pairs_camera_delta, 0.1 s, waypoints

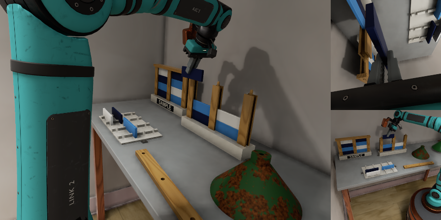R 99 -159 875, -30 68 67, -86 11 -50, 8. Base. Camera 371, 5 -95 -30

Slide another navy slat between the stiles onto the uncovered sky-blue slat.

position x=+40 y=-15 z=+5 rotation rx=-0.3 ry=+0.6 rz=-0.5 grip=-7 | base forward=+0 left=+0 turn_left=+0.0
